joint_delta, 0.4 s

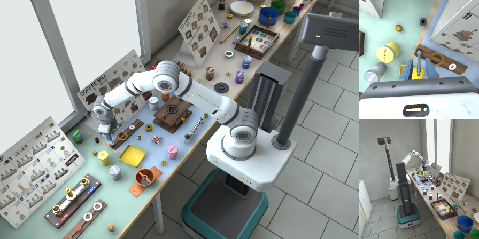R joints 62 49 84 1 47 -2, 357 -550 104, 1 0 -100, -87 -49 -1, 30. Torso joints 595. Base. Camera 895 287 1410, -50 -37 -78, -60 80 0

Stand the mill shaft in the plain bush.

R500505501500492500500 B500500500
